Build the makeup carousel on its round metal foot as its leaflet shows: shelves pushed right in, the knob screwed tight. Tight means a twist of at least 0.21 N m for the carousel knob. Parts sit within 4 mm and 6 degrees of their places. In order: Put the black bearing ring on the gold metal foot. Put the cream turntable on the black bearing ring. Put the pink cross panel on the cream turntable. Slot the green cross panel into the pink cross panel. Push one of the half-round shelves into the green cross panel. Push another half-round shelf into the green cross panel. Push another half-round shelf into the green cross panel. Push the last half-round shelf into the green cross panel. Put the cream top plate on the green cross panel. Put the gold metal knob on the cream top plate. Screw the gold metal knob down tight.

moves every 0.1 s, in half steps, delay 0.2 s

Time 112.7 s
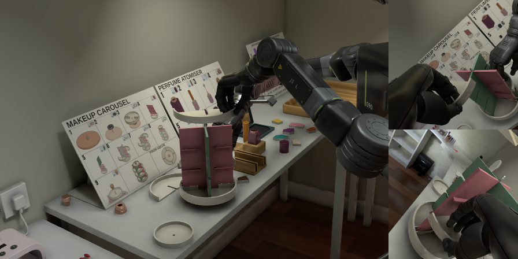C522 R518652582482596479444473422018t515531624i521563625m503563625r488564621l473566609e583616675 L520603535485598514569520431000t515460624i521443625m504446625r487446621l472446610e578594449

R547482561
R553484570
R543486556
R524492529
hold
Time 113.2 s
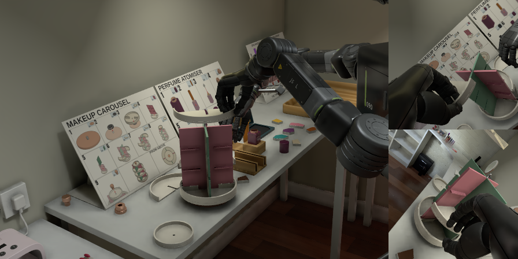C522 R528647595482596479444473422018t515531624i521563625m503563625r488564621l473566609e597608685 L520603535485598514569520431000t515460624i521443625m504446625r487446621l472446610e578594449

hold
hold
hold
hold
L505536476
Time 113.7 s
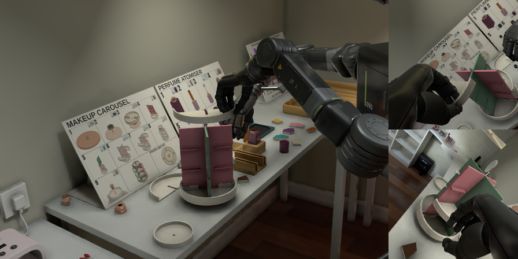C522 R528647596482596479444473422018t515531624i521563625m503563625r488564621l473566609e599607686 L520603535485598514570520431000t515460624i521443625m504446625r487446621l472446610e578594449

R502498498 L506576454500502500500
L505610450498504500500
L504614468
L504620486t498484494r500502499
L503620494500502500500e526554487
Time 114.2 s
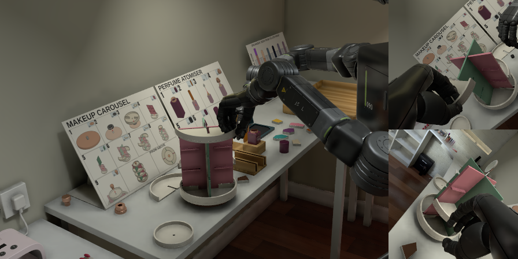C522 R529647596482596479444473422018t515531624i521563625m503563625r488564621l473566609e598607686 L521621528485598513568520430000t515460624i521443625m504446625r487446621l472446610e584604442

L502620498
L502618500500502502500
L501606510500502502500
L501584520
L502548518500502500500
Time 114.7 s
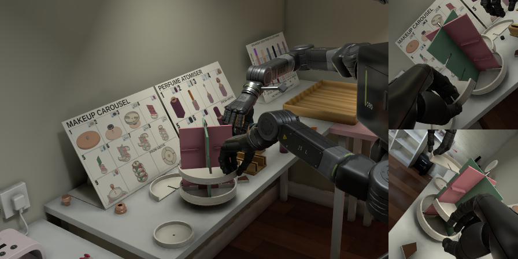C522 R529647596482596479444473422018t515531624i521563625m503563625r488564621l473566609e599607686 L521650528486598513567519428000t515460624i521443625m504446625r487445621l472447610e590617441

L501520508
L500500500
hold
hold
hold
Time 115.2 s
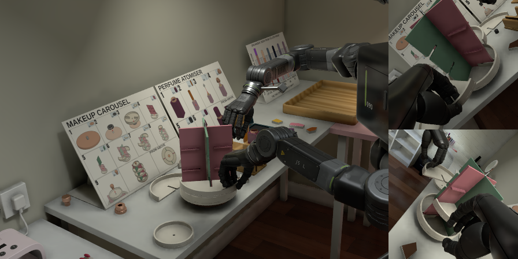C522 R529647596482596479444473422018t515531624i521563625m503563625r488564621l473566609e599607686 L521656531486598513566519428000t515460624i521443625m504446625r487445621l472447610e589621443

hold
L503496496
hold
hold
hold
L500498512496494501500
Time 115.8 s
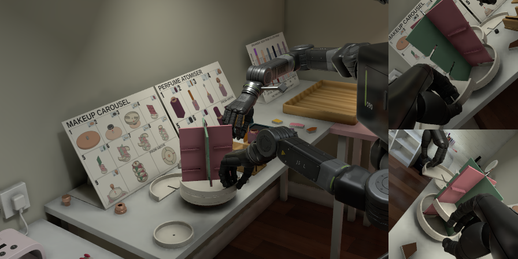C522 R529647596482596479444473422018t515531624i521563625m503563625r488564621l473566609e599607686 L521656530486598513566519428000t515460624i521443625m504446625r487445621l472447610e589621443

L501498524494490501500
L503498527496490499500
L502498516498496500500
L501500508
L501498506
